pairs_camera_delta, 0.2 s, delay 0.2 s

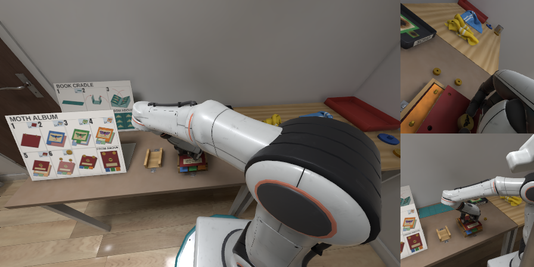R -38 99 635, 1 70 71, 99 -8 7, 12, tips 25 43 155, 25 89 156, 9 64 89, -14 61 79, -31 59 72. Base. Camera 594, 0 -71 -70

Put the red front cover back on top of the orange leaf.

position x=-5 y=-15 z=+22 rotation rx=+0.0 ry=+1.3 rz=-0.6 grip=-12 thumb thumb_x=+1 thumb_y=+5 thumb_z=-2 index index_x=+1 index_y=-6 index_z=-2 middle middle_x=+0 middle_y=+0 middle_z=+0 ring ring_x=+0 ring_y=+0 ring_z=+0 little little_x=+1 little_y=-1 little_z=+1 | base forward=+0 left=+0 turn_left=+0.0
